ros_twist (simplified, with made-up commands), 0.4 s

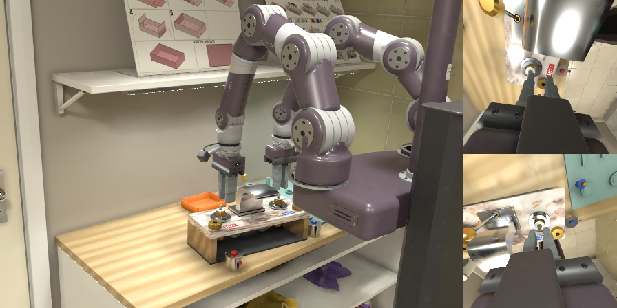R 407 -14 168, 0 0 -100, -6 -100 0, 17. L 399 186 172, -1 0 -100, -100 6 1, 24. Base. Camera -652 937 686, 78 -56 -29, -58 -82 4

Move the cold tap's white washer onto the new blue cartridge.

right_twist: {linear: {x: 0.000, y: 0.000, z: -0.066}, angular: {x: 0.00, y: 0.00, z: 0.00}}
right_gripper: {position: 0.017}
left_twist: {linear: {x: 0.000, y: 0.000, z: 0.000}, angular: {x: 0.00, y: 0.00, z: 0.00}}
left_gripper: {position: 0.024}
cmd_vel: {linear: {x: 0.000, y: 0.000}, angular: {z: 0.000}}
